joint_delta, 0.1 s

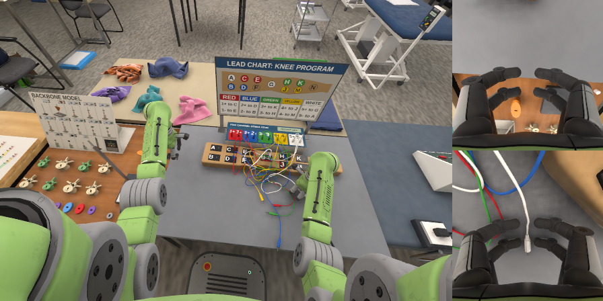R joints 14 -11 41 68 42 -122 73, 462 -291 757, 0 0 -100, 70 -71 0, 19, tips 18 -18 130, 18 17 130, -18 17 130, -18 -18 130. L joints 13 2 64 33 42 -122 33, 551 301 846, 0 -1 -100, -100 -6 0, 19, tips 18 17 130, 18 -18 131, -18 -18 131, -18 18 131. Torso joints 707. Base. Camera 105 8 1543, 57 6 -82, 11 -99 0

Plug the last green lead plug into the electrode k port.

R500501498499499503499499t501502501i500499501m500500500r500501501 L500501499499500500500500t500500500i500500500m500500500r500500500 B500500500
